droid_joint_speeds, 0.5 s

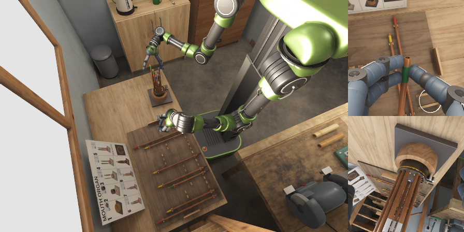R joints 49 6 92 72 -92 133, 464 -378 937, 18 66 -73, -90 -19 -39, 126, tips 0 -75 146, 12 74 147, -12 74 147. L joints -2 -1 122 46 -93 86, 526 112 1014, 50 -13 -86, -16 -99 5, 4, tips 0 10 145, 12 -10 147, -12 -10 147. Torso joints 693. Base. Camera 559 502 1911, -12 -43 -90, -96 28 0

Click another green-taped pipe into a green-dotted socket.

[0.00, 0.00, 0.00, 0.00, 0.00, 0.00, 0.00, 0.000, 0.000, 0.000, 0.000, 0.000, 0.000, 0.000, 0.000, 0.000, -0.45, -0.22, 0.31, 0.00, 0.44, -0.16, 1.00, 0.000, 0.000, 0.000, 0.000, 0.000, 0.000, 0.000, 0.000, 0.000, 0.000, 0.000, 0.000, 0.000]
